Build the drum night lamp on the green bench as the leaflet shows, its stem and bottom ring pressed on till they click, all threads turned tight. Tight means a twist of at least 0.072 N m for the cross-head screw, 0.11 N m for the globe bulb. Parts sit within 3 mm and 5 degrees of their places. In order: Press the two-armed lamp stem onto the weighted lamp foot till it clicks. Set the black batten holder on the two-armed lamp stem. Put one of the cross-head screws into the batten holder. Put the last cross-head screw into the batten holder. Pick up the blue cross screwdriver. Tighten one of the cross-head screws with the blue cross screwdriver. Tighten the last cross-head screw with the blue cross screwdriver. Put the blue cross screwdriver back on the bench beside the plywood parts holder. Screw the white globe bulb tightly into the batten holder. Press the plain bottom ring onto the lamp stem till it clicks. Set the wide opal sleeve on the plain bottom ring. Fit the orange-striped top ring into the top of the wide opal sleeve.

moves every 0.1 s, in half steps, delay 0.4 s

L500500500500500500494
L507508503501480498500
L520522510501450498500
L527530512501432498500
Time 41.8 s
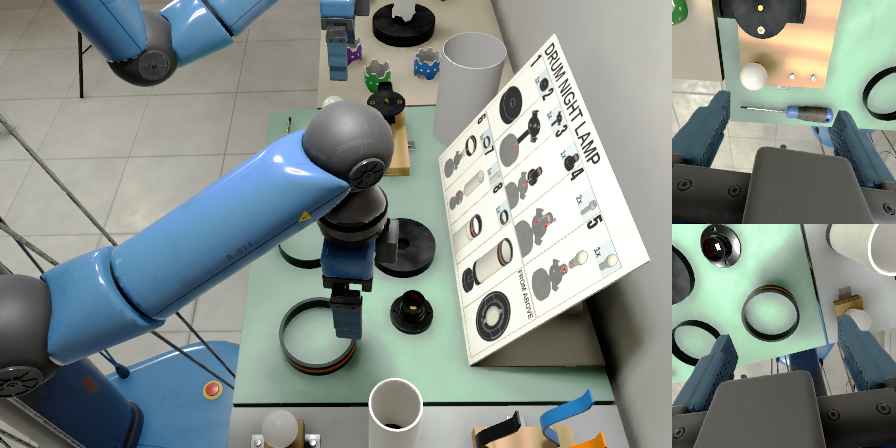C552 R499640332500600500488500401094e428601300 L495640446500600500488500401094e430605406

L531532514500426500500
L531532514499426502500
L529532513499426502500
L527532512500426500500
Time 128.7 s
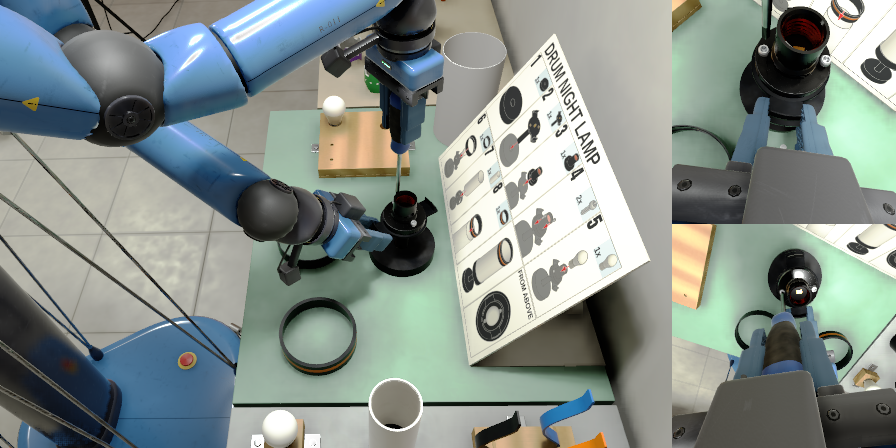C552 R516629389502600501565499424030e448574344 L508672378561571536550500414028e410604399

R500498500501390498500
R498498499501388498500
R498498499500388500500
R499498502500388500500
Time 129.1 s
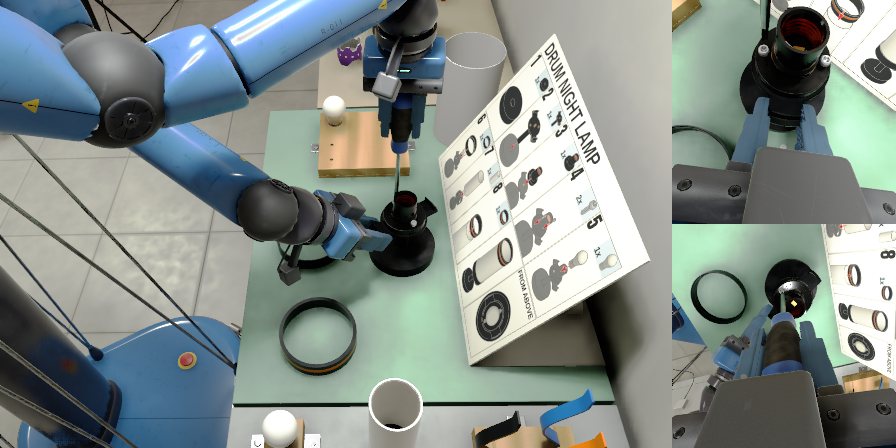C552 R515629389501600502600499499030e448574344 L508672378561571536550500414028e410604399

R499498502500388500500
R500498500500396500500
R500498500501436498500
R498500499501478498500
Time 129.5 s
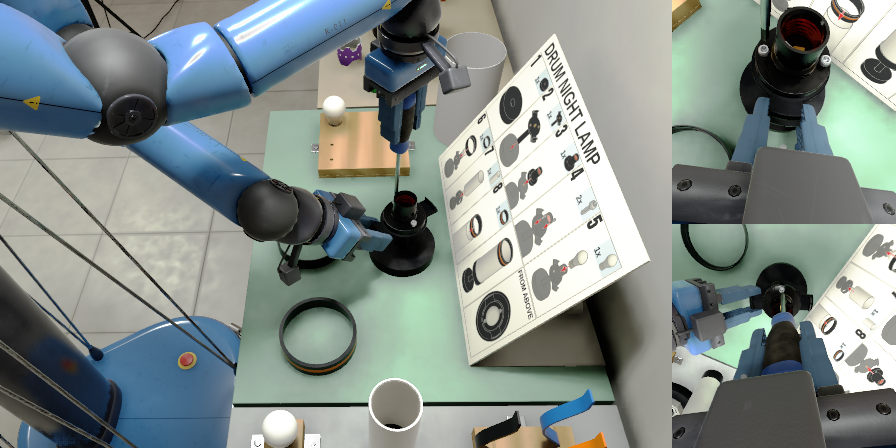C552 R515629389499600503566499575030e449574344 L508672378561571536550500414028e410604399

hold
R500498500
hold
hold
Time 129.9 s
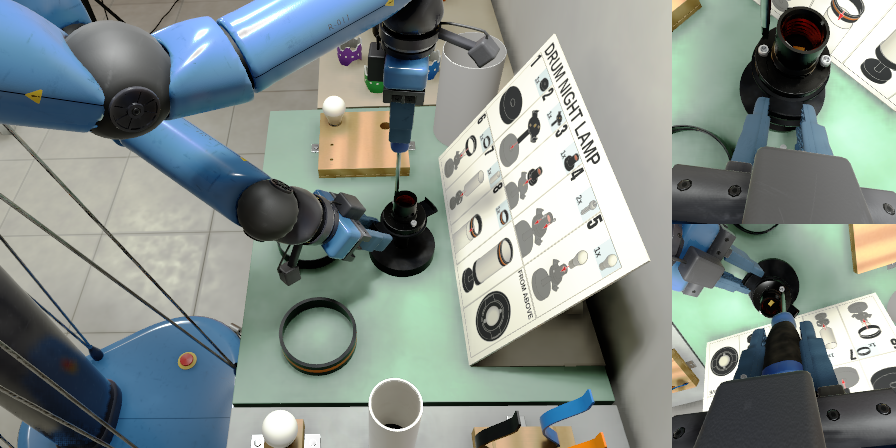C552 R515629389498600502512498599030e450572344 L508672378561571536550500414028e410604399

R500514500499500502500
R497528501497508501500
R497520501498548499500
R498506499500592500500
R500504500500612500500
R500504500500612500500
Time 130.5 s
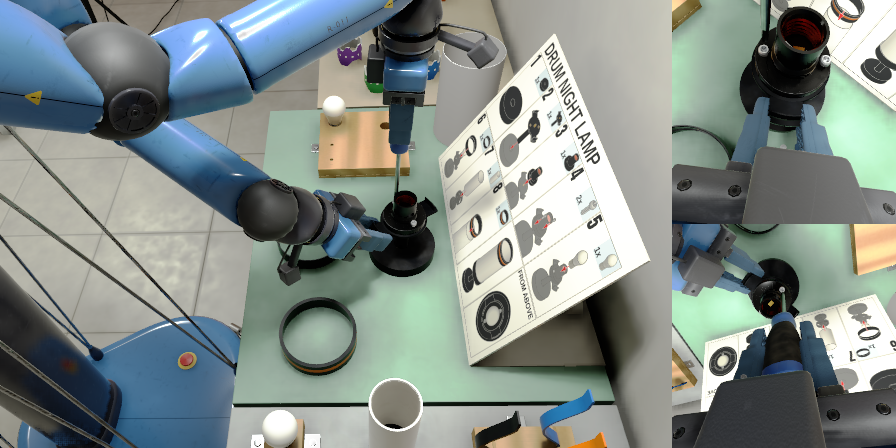C552 R515630389498600502511499599030e450572345 L508672378561571536550500414028e410604399

R500504500500584500500
R500504500500554500500
R500504500500542500500
R500504500501540498500
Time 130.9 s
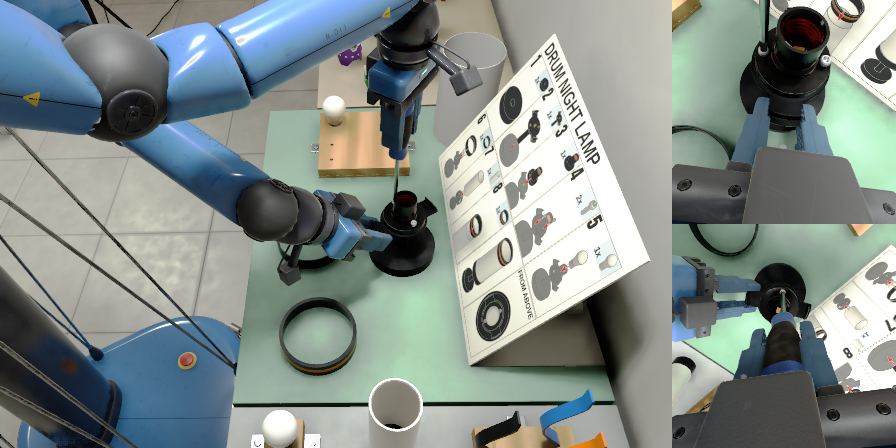C552 R515632389499600502564499577030e449573344 L508672378561571536550500414028e410604399

R500504500501540498500
R500504500500544500500
R500504500500572500500
R500504500501602498500
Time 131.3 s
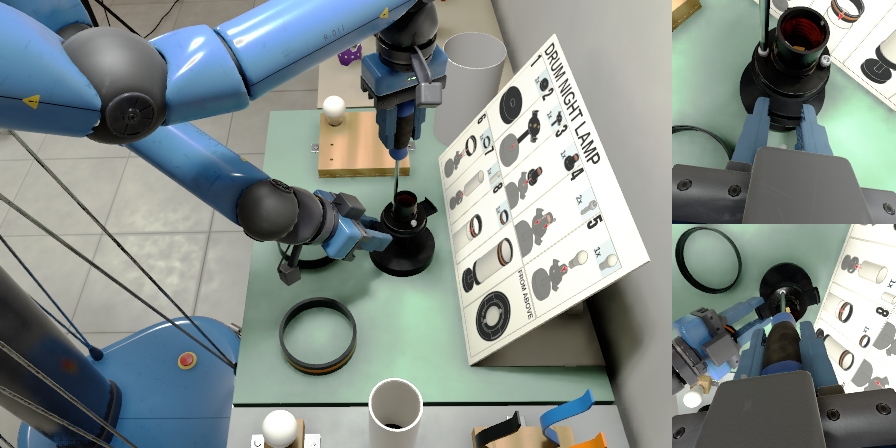C552 R515632389500600502593500537030e449574344 L508672378561571536550500414028e410604399

R500504500501614498500
R500504500501616498500
R502504501501616498500
R503504499501616498500
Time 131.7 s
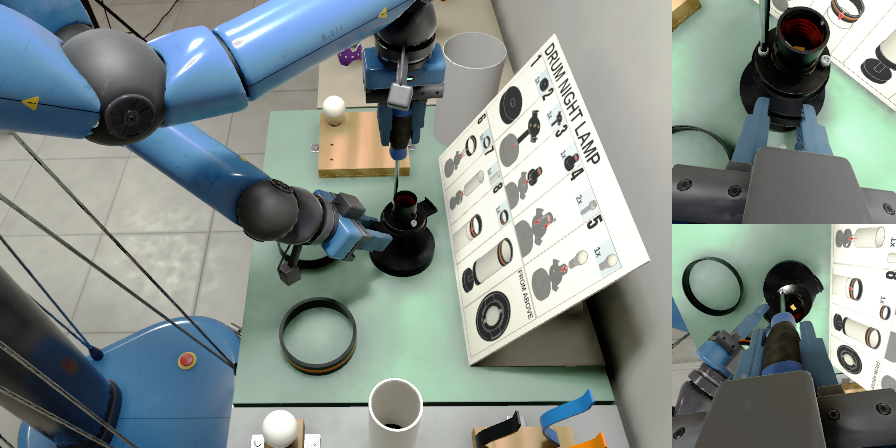C552 R515632389501600502600500497030e448574344 L508672378561571536550500414028e410604399

R503504499499618497500
R501504498499618497500
R501504498499618497500
R501504498499614497500
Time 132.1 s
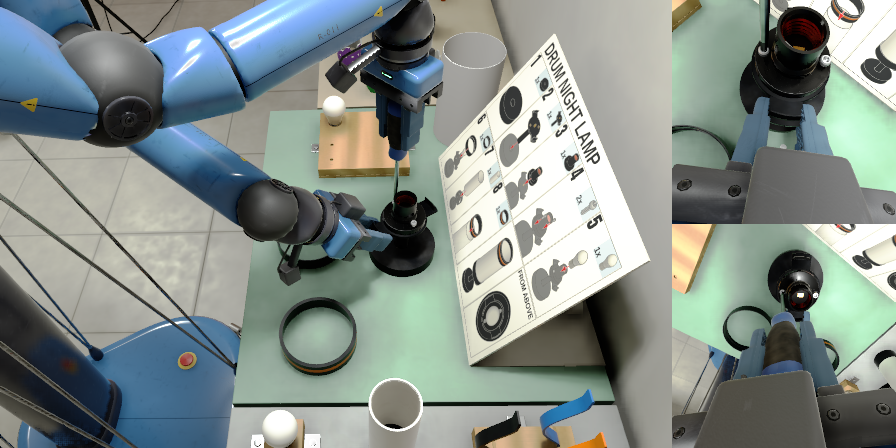C552 R515632389502600500553499415030e448574345 L508672378561571536550500414028e410604399

R501504498499604497500
R501504498499594497500
R501504498498588499500
R501504498498588499500
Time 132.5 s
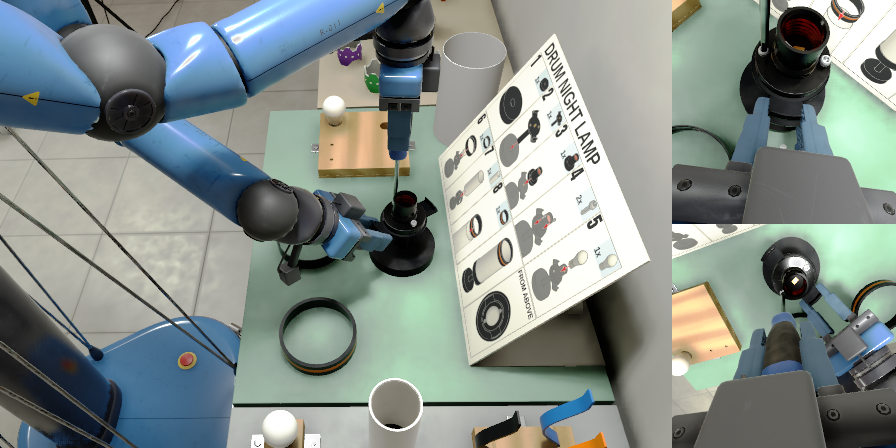C552 R515632389501600498477499403030e448573345 L508672378561571536550500414028e410604399

R501504498498588499500
R499504497498588499500
R498504499496586498500
R498504499496580498500
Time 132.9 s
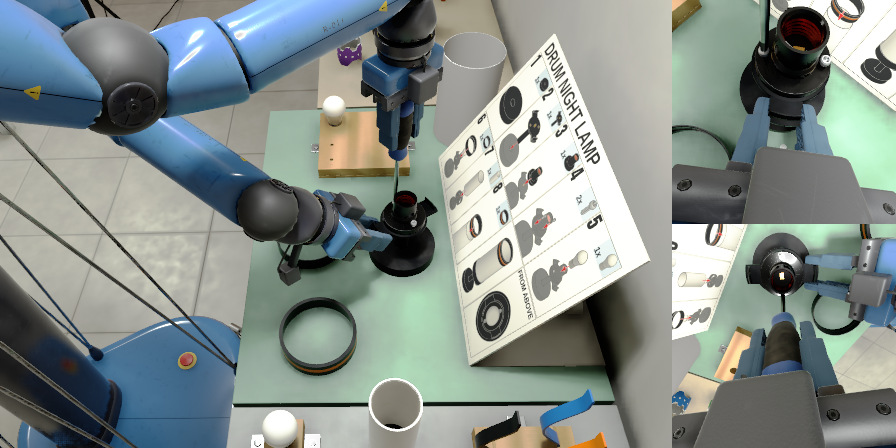C552 R515632389499600498418498443030e449572346 L508672378561571536550500414028e410604399

R499504497498552499500
hold
R500500500500500500500
hold
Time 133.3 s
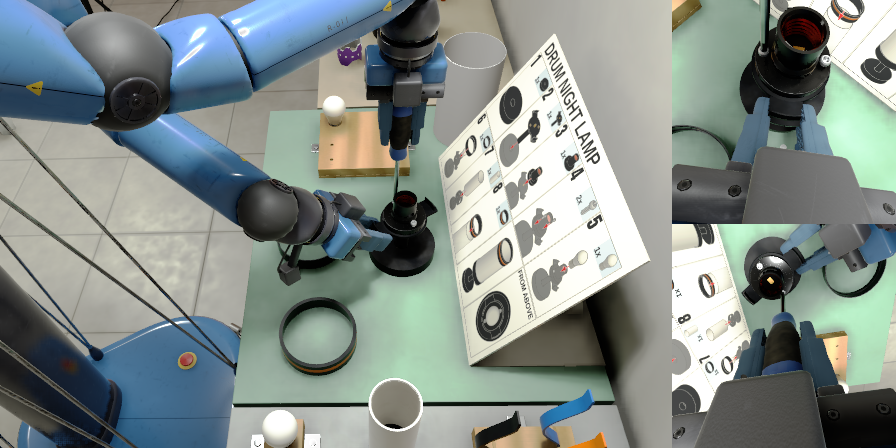C552 R515633389498600498400498506030e450571346 L508672378561571536550500414028e410604399

hold
hold
hold
R500500500500502500500
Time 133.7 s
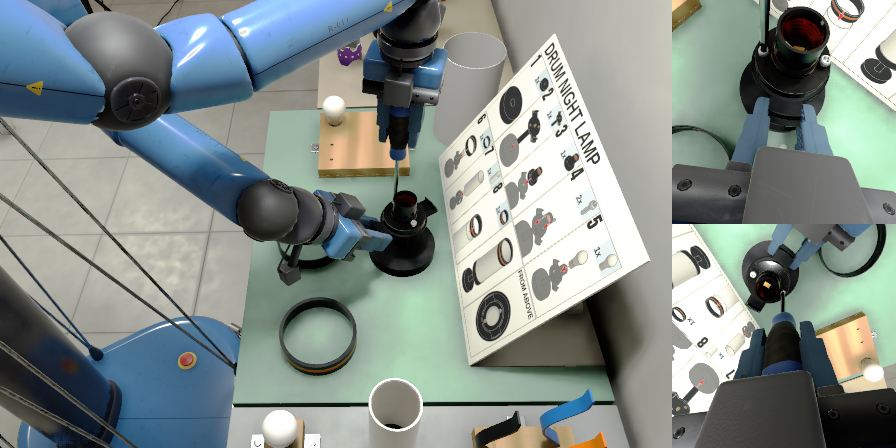C552 R515633389498600498404498527030e450571346 L508672378561571536550500414028e410604399

R500504500500516500500
R500508500499530497500
R500510500499536497500
R501510498500534500500
R503510499500520500500
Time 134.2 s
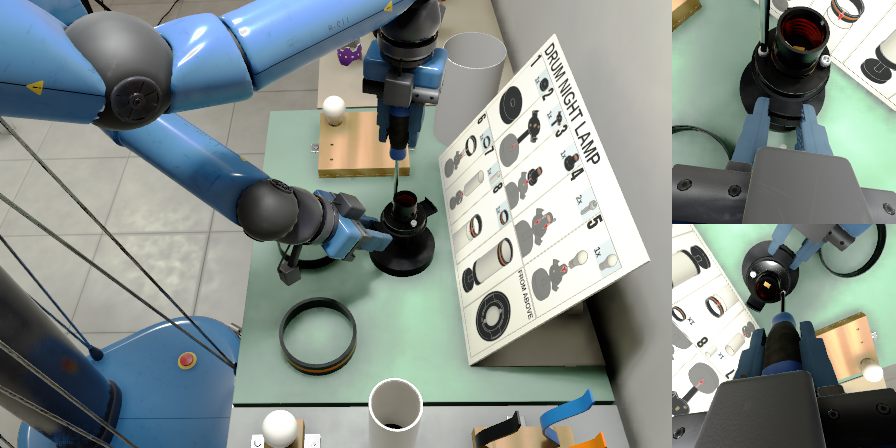C552 R515633389498600498404498529030e450571346 L508672378561571536550500414028e410604399

hold
hold
hold
hold
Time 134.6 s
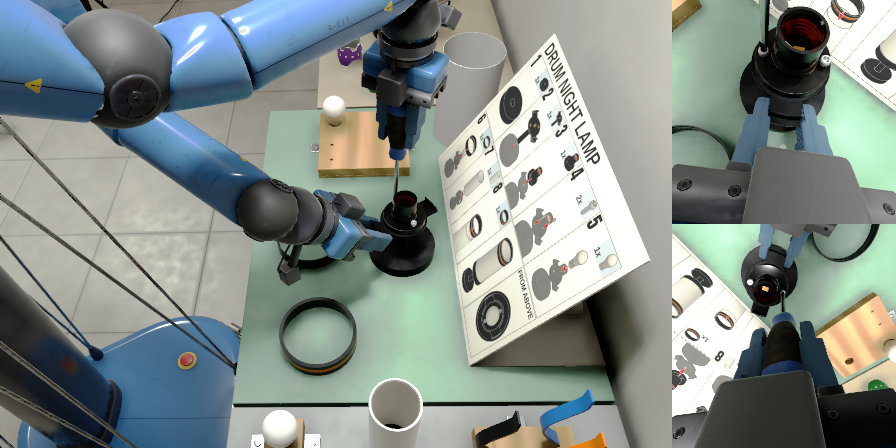C552 R515633389497600499414498551030e450571346 L508672378561571536550500414028e410604399

R501510498501514498500
R501510498501526498500
R500510500501530498500
R500510500499528497500
R500510500501516498500
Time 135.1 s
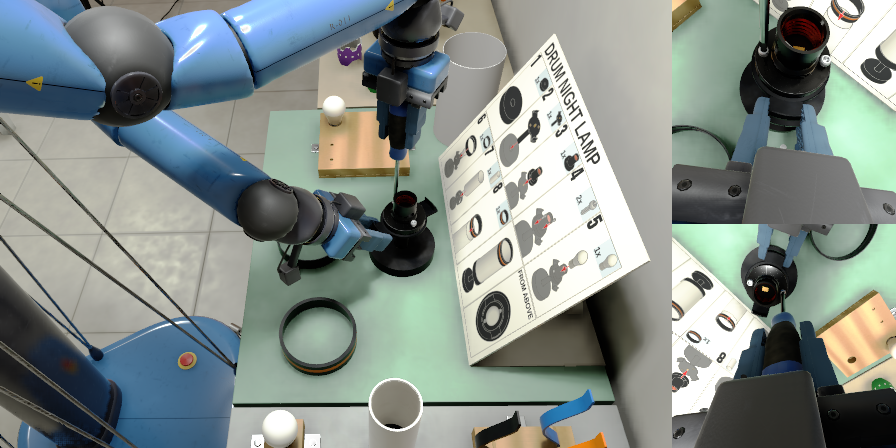C552 R515633389497600498415498553030e450570346 L508672378561571536550500414028e410604399

R501510498500506500500
hold
hold
hold
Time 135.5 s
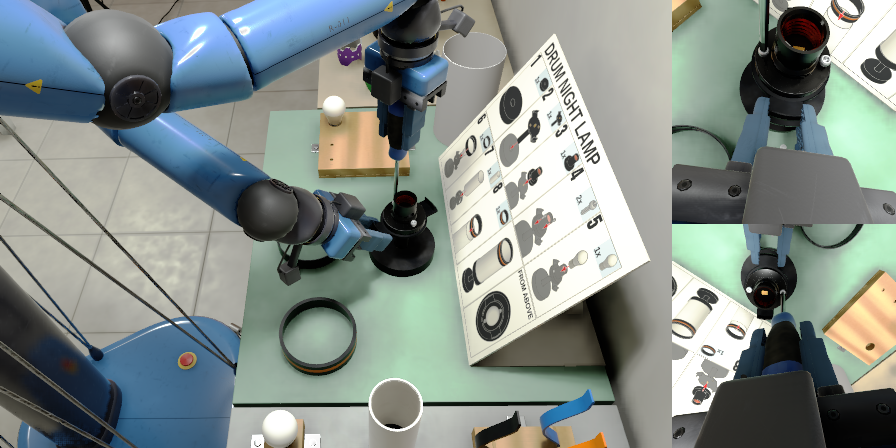C552 R515633389497600499428499569030e450571346 L508672378561571536550500414028e410604399

R500494500
R500482500501492498500
R500480500500454500500
R501492498500414500500
R500498500500396500500
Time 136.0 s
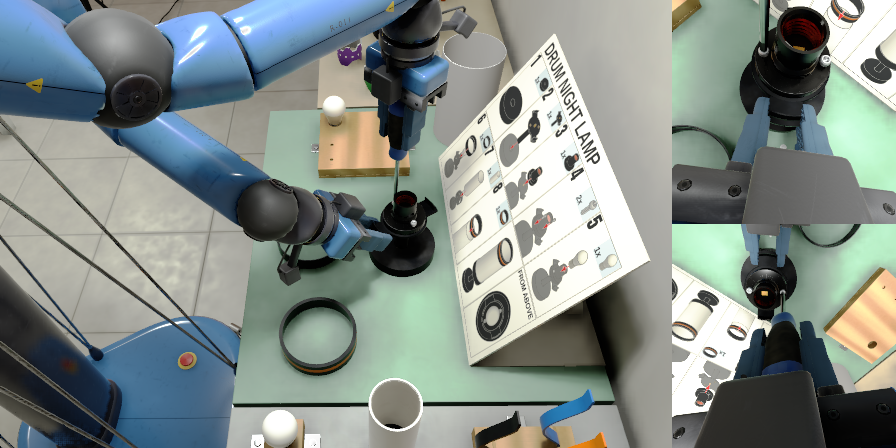C552 R515633389497600499429499570030e450571346 L508672378561571536550500414028e410604399

R500498500500394500500
R500498500500394500500
R500498500500392500500
R500498500500392500500
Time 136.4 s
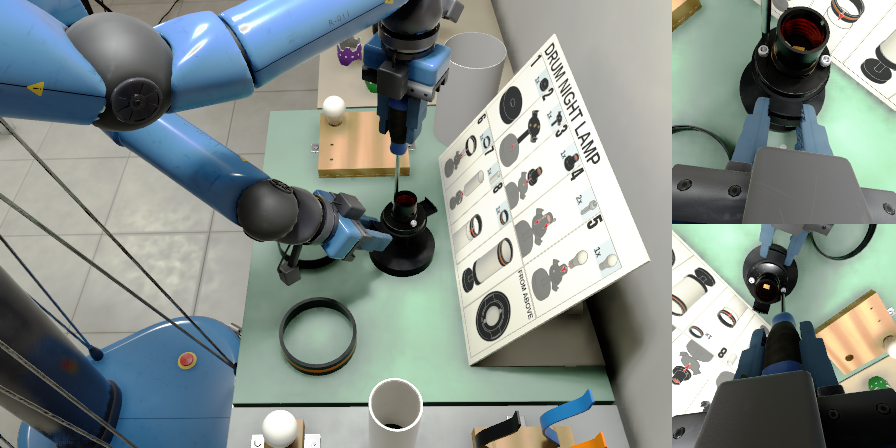C552 R515630389498600498409499542030e450571346 L508672378561571536550500414028e410604399

R500498500500392500500
R500500500500392500500
R500500500500392500500
R500498500500394500500
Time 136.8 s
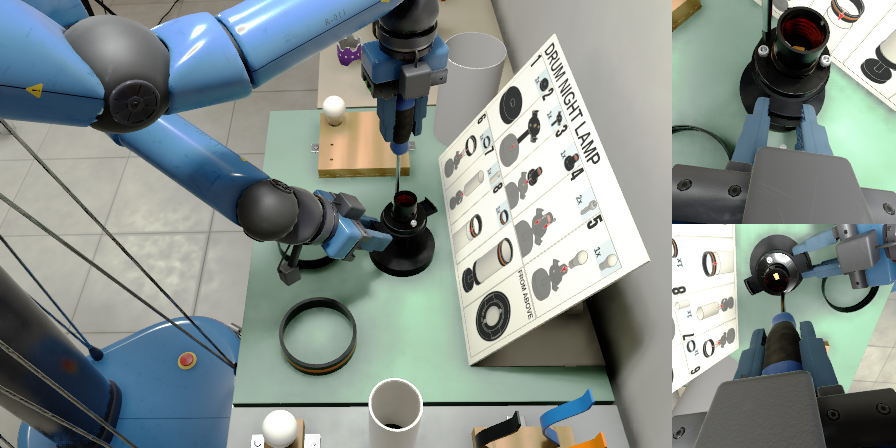C552 R515630389500600497408499462030e449572346 L508672378561571536550500414028e410604399

R500498500500394500500
R500498500500392500500
R500498500500392500500
R499498502498392499500
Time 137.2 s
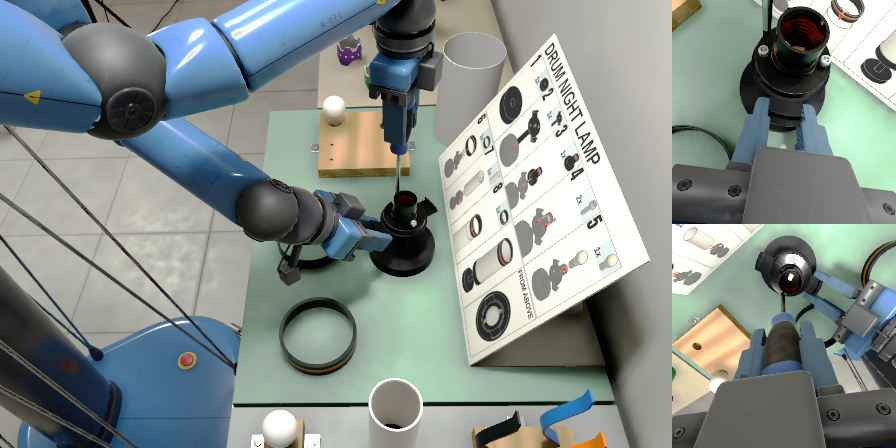C552 R515630389502600498466499406030e448574345 L508672378561571536550500414028e410604399

R499500502498392499500
R499500502500392500500
R500498500500392500500
R500498500500392500500
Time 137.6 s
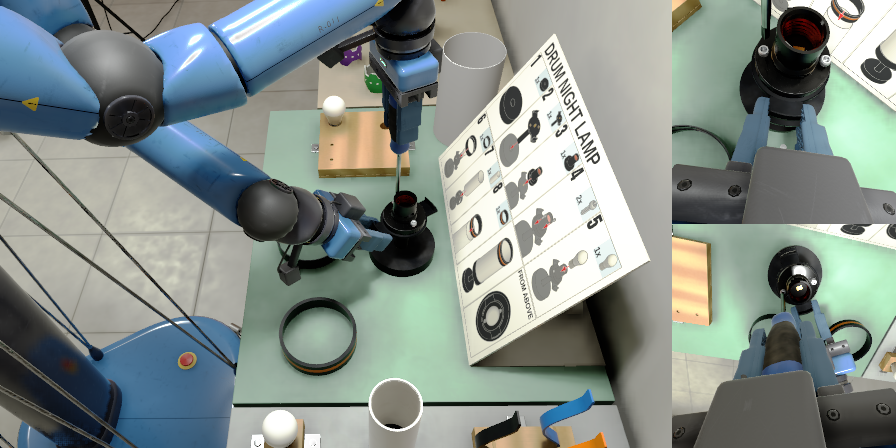C552 R515629389503600500546499411030e448575344 L508672378561571536550500414028e410604399

R500498500500394500500
R500498500500394500500
R498498499500392500500
R498498499500392500500
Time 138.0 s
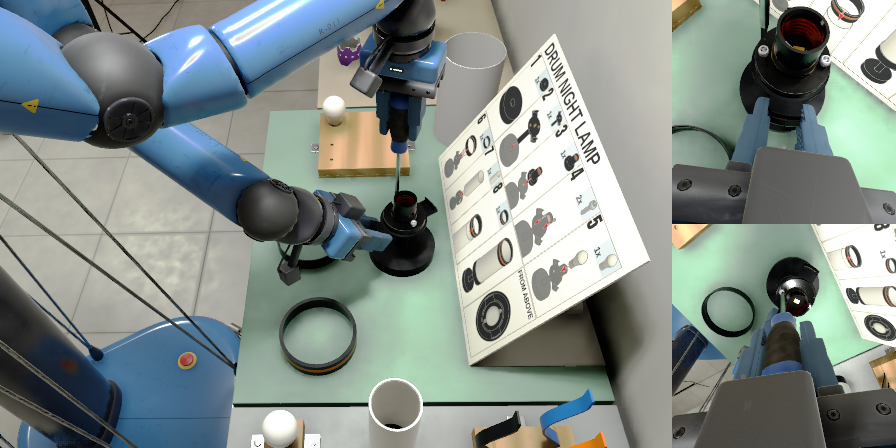C552 R515629389502600502597499474030e448575344 L508672378561571536550500414028e410604399

R500498500500392500500
R500498500500392500500
R500498500500400500500
R498500499500438500500
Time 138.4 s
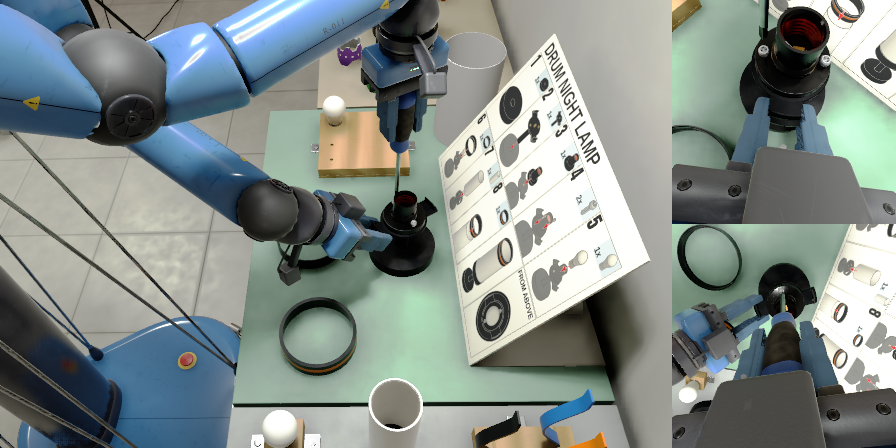C552 R515629389500600503585499553030e448574344 L508672378561571536550500414028e410604399

hold
hold
R500498500500500500500
R500500500
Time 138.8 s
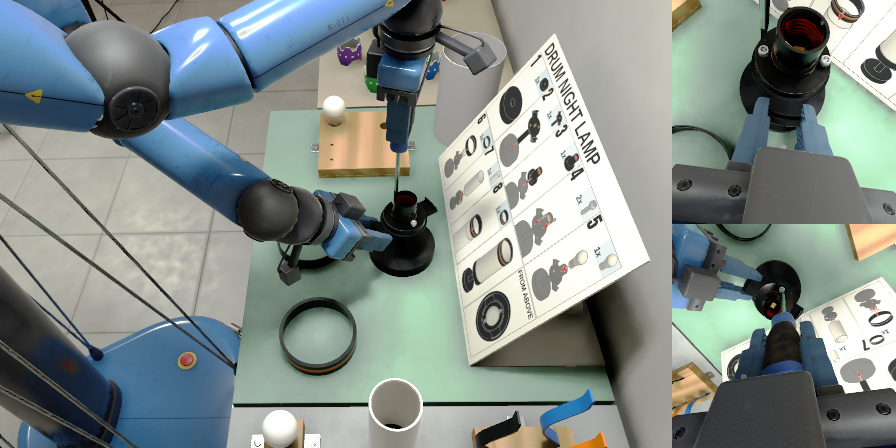C552 R515629389498600502521499598030e450572345 L508672378561571536550500414028e410604399

R500514500
R498526499500504500500
R498518499499534497500
R499506502499568497500
R500506500500584500500
